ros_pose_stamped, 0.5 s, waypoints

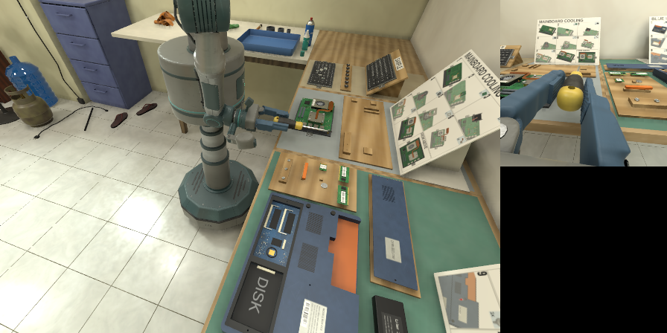R 367 -271 886, 100 -4 -5, -5 -95 -30, 32. Base. Camera 352 -940 1360, -11 69 -72, 99 17 2
pose: {position: {x: 0.3669, y: -0.2711, z: 0.8858}, orientation: {x: -0.713, y: 0.123, z: -0.684, w: 0.091}}
gripper: {position: 0.0318}
base: {forward: 0.0000, left: 0.0000, turn_left: 0.000}

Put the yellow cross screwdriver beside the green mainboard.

pose: {position: {x: 0.3865, y: -0.2556, z: 0.8538}, orientation: {x: -0.727, y: 0.053, z: -0.683, w: -0.048}}
gripper: {position: 0.0221}
base: {forward: 0.0004, left: 0.0000, turn_left: 0.000}
